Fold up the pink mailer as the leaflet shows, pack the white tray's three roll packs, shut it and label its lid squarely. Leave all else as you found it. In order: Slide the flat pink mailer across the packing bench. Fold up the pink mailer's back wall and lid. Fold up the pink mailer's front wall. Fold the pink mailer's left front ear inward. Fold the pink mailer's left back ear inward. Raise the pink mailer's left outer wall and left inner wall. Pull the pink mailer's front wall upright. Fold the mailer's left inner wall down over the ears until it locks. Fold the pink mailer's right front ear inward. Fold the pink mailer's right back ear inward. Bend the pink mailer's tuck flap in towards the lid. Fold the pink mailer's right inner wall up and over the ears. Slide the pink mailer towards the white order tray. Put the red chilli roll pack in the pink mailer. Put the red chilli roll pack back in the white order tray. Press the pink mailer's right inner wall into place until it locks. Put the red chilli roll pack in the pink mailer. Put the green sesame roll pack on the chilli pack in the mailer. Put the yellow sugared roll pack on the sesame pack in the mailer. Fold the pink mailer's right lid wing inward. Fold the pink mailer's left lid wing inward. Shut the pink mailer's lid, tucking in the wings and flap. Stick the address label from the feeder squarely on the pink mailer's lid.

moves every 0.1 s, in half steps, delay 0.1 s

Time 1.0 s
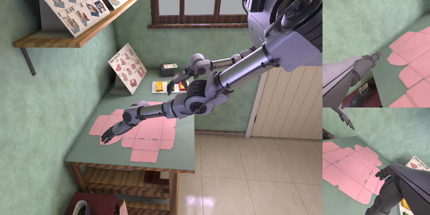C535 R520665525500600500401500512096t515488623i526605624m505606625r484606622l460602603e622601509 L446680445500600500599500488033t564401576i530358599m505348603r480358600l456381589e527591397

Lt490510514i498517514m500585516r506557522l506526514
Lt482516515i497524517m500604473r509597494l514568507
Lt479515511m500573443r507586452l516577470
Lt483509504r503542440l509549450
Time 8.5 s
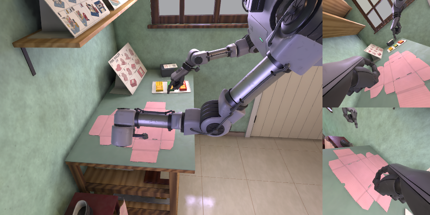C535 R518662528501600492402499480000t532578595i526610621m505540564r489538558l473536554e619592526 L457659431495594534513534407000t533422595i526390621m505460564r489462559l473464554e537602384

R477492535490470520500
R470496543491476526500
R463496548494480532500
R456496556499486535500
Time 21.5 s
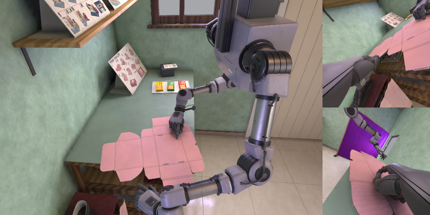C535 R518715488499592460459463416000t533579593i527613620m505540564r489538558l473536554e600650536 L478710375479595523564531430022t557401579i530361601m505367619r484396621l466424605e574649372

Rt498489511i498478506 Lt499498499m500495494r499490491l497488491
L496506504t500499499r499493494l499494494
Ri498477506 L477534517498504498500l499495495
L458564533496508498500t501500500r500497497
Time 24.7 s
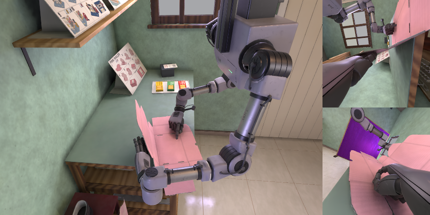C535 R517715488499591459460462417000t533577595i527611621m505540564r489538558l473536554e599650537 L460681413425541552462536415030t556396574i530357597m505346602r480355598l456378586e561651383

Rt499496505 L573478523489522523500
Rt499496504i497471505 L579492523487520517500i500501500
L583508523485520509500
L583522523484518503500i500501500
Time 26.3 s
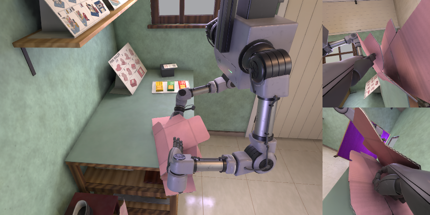C535 R517714488499591459460462416000t533576596i526609622m505540564r489538558l473536554e599650537 L497691423440550563433511427028t552396574i530359600m505346602r480355598l456378586e586656389

R503492510t500502498 Li500497493
R501498542506500498500t501503497 Lt504501500
R497500576i499488501 Lt504501500i500499496
R488500595506496502500i499491501 Lt506502500i500499496
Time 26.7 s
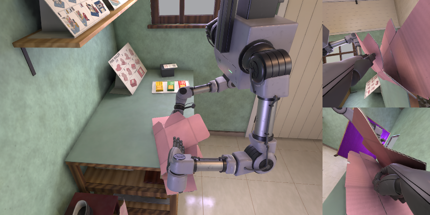C535 R517712490500592461459464416000t533577596i525595625m505540564r489538558l473536554e600650539 L497691423440550563433512427029t552395574i530357595m505346602r480355598l456378586e586656389

R480500595508492506500i500495501 Lt508503500
R470498588507486510500i500498500 Li500499499
R463494586509484513500i500501500 Li500500503
R451494577511482513500i500499499 Lt506502499i500501505
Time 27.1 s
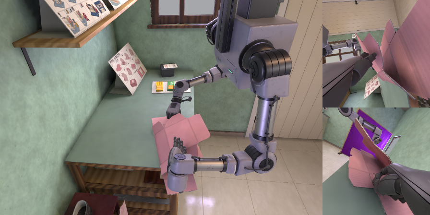C535 R513711508498593464466466412000t533578595i525592626m505540564r489538558l473536554e593643561 L497691424440550563433511427030t555396575i531355591m505346602r480355598l456378586e586656389

R450498563511480513500i501506499 Li500502504
R466508534507486510500i501513497
R489520513i501511498 Li500501501
R502534506500500500500i501511497
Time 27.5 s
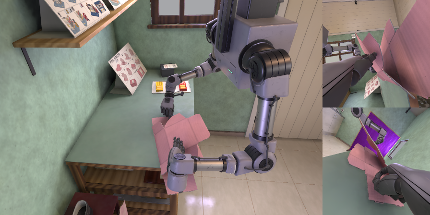C535 R504711521494595470480469407000t533578595i525598624m505540564r489538558l473536554e582640571 L497691424440550563433511427029t557396574i530357596m505346602r480355598l456378586e586656389

R502538508i500505499 L500506500t504502500
R504534506i500502499 L506522502498500500500
Ri500499501 L514538503496500500500
Ri500497501 L520548503496500500500
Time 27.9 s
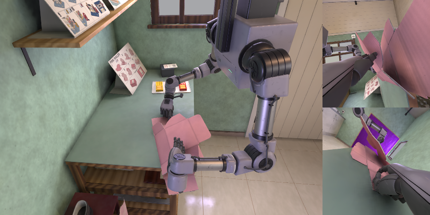C535 R504715523494594467481466408000t533580592i527616618m505540564r489538558l473536554e580642569 L498693424441550563432511427030t557397574i530357596m505346602r480355598l456378586e586656389

Rt500496504i500496503 L520550501496500498500i500500501
Ri499494503 L514534501
Rt500495506i499492504 Lt503501501i500501501
Rt499494506i499490504 Lt503501501i500501501
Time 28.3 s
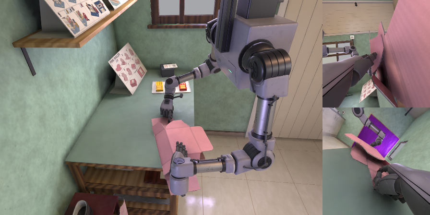C535 R504715523494594467481466408000t533581591i527618618m505540564r489538558l473536554e580642569 L501701425443553563432512428030t556396574i530356596m505346602r480355598l456378586e586656392

Rt499494507 Li500501501
Rt500494507i499489505
Rt500494507i499489505 Li500501501
Rt500493507i499487505
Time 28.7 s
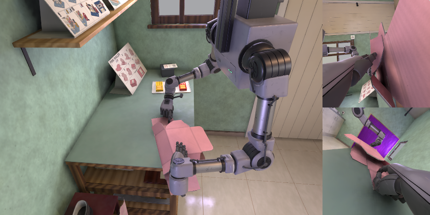C535 R504715523494594467481466408000t532580592i527617618m505540564r489538558l473536554e580642569 L501701425444554563432513428030t556396574i530357597m505346602r480355598l456378586e586656392

Rt500493508i499486505
Rt500493508i498485506 L502508500
Ri498485506
Rt500493507i498484506
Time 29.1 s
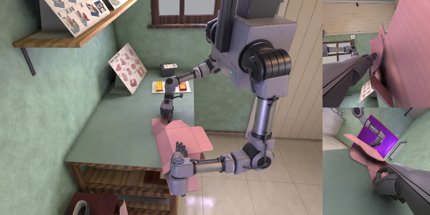C535 R504715522494594466481466408000t533579594i527615619m505540564r489538558l473536554e580642570 L501701425444554563432513428030t556396574i530357597m505346602r480355598l456378586e586656392

Ri498482506
Ri498482506 Li500501502
Ri498481505
Ri498481505 Li500501501
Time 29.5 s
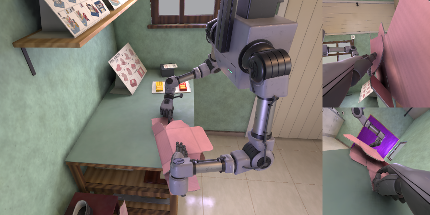C535 R504714522494594466481465408000t533578595i527614620m505540564r489538558l473536554e580642570 L501701425444554563432513428030t556396574i530356597m505346602r480355598l456378586e586656392

Ri498482505
Ri498481505
hold
Ri498480506
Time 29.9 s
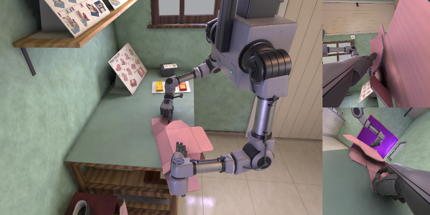C535 R504714522494594466481465408000t533577595i527613620m505540564r489538558l473536554e580642570 L501701425444554563432513428029t556396575i530357598m505346602r480355598l456378586e586656392

hold
Ri498479506 Li500500499
Li500500499
Rt500495505 Li500500498
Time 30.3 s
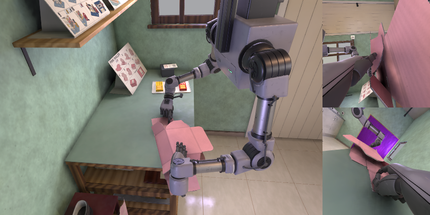C535 R504714522494594466481465408000t533577595i527612620m505540564r489538558l473536554e580642570 L501701425444554563431513428029t556396575i530357598m505346602r480355598l456378586e586656392

Rt500496505i498478506 Lt503501499i500500498
Li500500498
Rt500496504i498477506 Li500499497
Lt502501500i500499496
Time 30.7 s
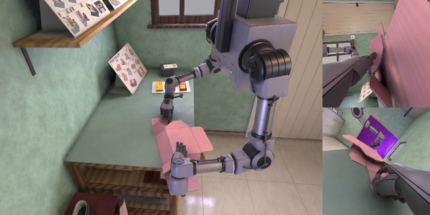C535 R504714522494594466481465408000t533577596i527612621m505540564r489538558l473536554e580642570 L501701425444554563431513428029t556396574i530357598m505346602r480355598l456378586e586656392

Ri498477506 Li500498495
Rt500497503i498476506 Li500497494
Lt503501501i500499497
hold
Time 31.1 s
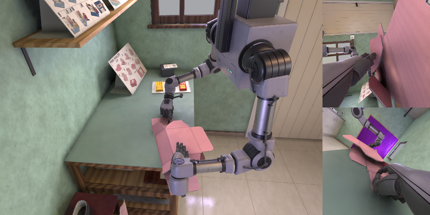C535 R504714522494594465481465408000t533577595i527612621m505540564r489538558l473536554e580642570 L501701425444554563431512428030t554396574i531354592m505346602r480355598l456378586e586656392

Ri498475505 L500504502500498506500t503501501i500501501
Lt506503500i500501502
Rt500498503 Lt506503500i500501503
Ri498475505 Lt507503500
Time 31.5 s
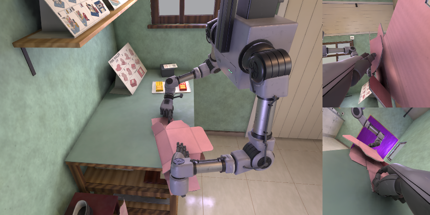C535 R504714522494594465481465408000t533577595i527611621m505540564r489538558l473536554e580642570 L502701425444554563431512428029t553395574i531355593m505346602r480355598l456378586e586656392

Rt500498502 Lt510505500i500502503
Ri497475506 Lt504502500
Ri497475506 Lt507503500i500502503
Li500502504
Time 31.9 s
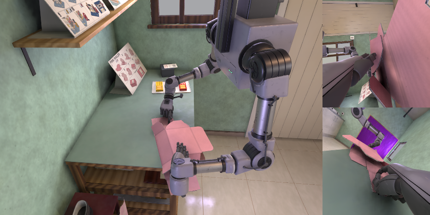C535 R504714522494593465481464409000t533577595i527611621m505540564r489538558l473536554e580642570 L502701425444554563431512428030t554396574i531355594m505346602r480355598l456378586e586656392

Rt500498502 Li499503504
hold
Ri497474506 Lt506502500i499503504
hold
Rt500499502 Li499504505
